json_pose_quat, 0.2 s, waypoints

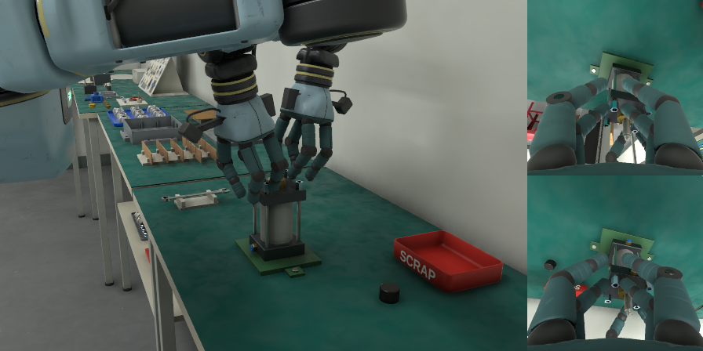R 364 -59 129, 21 5 -98, -25 97 -1, 15, tips 19 -16 131, 19 16 131, -19 14 131, -19 -15 131. L 454 3 129, -22 -5 -97, 26 -97 -1, 16, tips 18 16 131, 19 -17 131, -19 -15 131, -19 15 131. Base. Camera 120 -714 359, 35 89 -29, 93 -36 -1
{"right": {"position": [0.364, -0.059, 0.129], "rotation": [0.109, -0.127, 0.986, 0.011], "gripper": 0.015, "thumb": [0.019, -0.016, 0.131], "index": [0.019, 0.016, 0.131], "middle": [-0.019, 0.014, 0.131], "ring": [-0.019, -0.015, 0.131]}, "left": {"position": [0.454, 0.003, 0.129], "rotation": [0.011, 0.985, 0.128, -0.115], "gripper": 0.016, "thumb": [0.018, 0.016, 0.131], "index": [0.019, -0.017, 0.131], "middle": [-0.019, -0.015, 0.131], "ring": [-0.019, 0.015, 0.131]}, "base": [0.000, 0.000, 0.000]}

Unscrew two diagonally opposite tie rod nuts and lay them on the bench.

{"right": {"position": [0.363, -0.049, 0.129], "rotation": [0.109, 0.132, 0.985, -0.015], "gripper": 0.007, "thumb": [0.019, -0.011, 0.131], "index": [0.019, 0.011, 0.131], "middle": [-0.019, 0.011, 0.131], "ring": [-0.019, -0.011, 0.131]}, "left": {"position": [0.454, -0.007, 0.130], "rotation": [-0.018, 0.985, -0.131, -0.113], "gripper": 0.009, "thumb": [0.018, 0.011, 0.131], "index": [0.019, -0.013, 0.131], "middle": [-0.019, -0.012, 0.131], "ring": [-0.019, 0.011, 0.131]}}
